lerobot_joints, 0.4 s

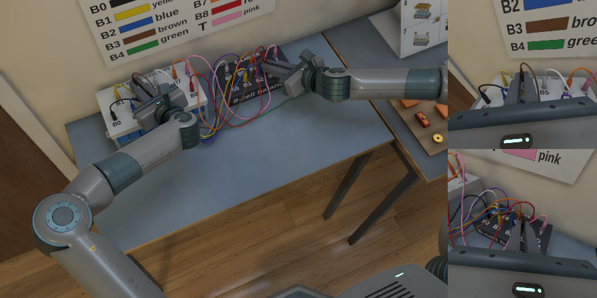R joints 98 48 -104 108 -142 42 69, 791 -189 88, 81 30 -51, 34 -94 0, 9. L joints 107 28 -114 102 -151 77 104, 838 187 155, 91 23 -34, 24 -97 0, 9. Torso joints 573. Base. Camera 120 213 1101, 42 -16 -89, -40 -92 -3
{"right_j1.pos": 98.3, "right_j2.pos": 47.6, "right_j3.pos": -104.3, "right_j4.pos": 108.0, "right_j5.pos": -142.1, "right_j6.pos": 42.2, "right_j7.pos": 68.9, "right_grip.pos": 7, "left_j1.pos": 107.2, "left_j2.pos": 28.3, "left_j3.pos": -113.7, "left_j4.pos": 101.6, "left_j5.pos": -150.7, "left_j6.pos": 77.1, "left_j7.pos": 104.3, "left_grip.pos": 7, "t1.pos": 573.4, "forward.pos": 0.0, "left.pos": 0.0, "turn_left.pos": 0.0}

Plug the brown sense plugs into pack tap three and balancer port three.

{"right_j1.pos": 99.3, "right_j2.pos": 49.3, "right_j3.pos": -105.7, "right_j4.pos": 108.7, "right_j5.pos": -141.9, "right_j6.pos": 40.8, "right_j7.pos": 68.6, "right_grip.pos": 0, "left_j1.pos": 107.2, "left_j2.pos": 28.4, "left_j3.pos": -113.7, "left_j4.pos": 101.6, "left_j5.pos": -150.7, "left_j6.pos": 77.0, "left_j7.pos": 104.3, "left_grip.pos": 0, "t1.pos": 573.5, "forward.pos": 0.0, "left.pos": 0.0, "turn_left.pos": 0.0}
